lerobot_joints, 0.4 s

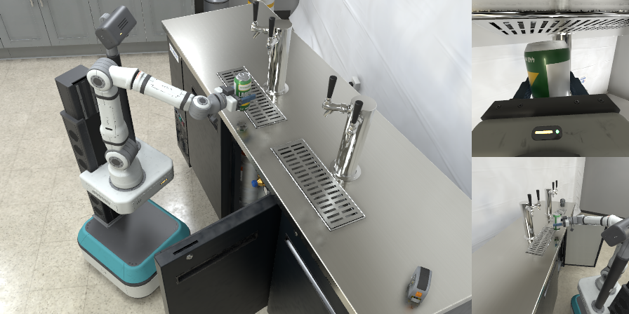R joints -24 -6 113 -87 -53 -106, 442 362 1148, 22 97 -14, -98 22 0, 66. Torso joints 283. Camera 1256 -775 2192, -42 56 -71, 79 62 2
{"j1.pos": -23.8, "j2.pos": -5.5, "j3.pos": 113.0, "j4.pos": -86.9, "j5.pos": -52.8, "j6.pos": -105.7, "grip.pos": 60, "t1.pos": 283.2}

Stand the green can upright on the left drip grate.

{"j1.pos": -27.6, "j2.pos": -2.7, "j3.pos": 111.0, "j4.pos": -84.9, "j5.pos": -49.2, "j6.pos": -107.1, "grip.pos": 54, "t1.pos": 283.3}
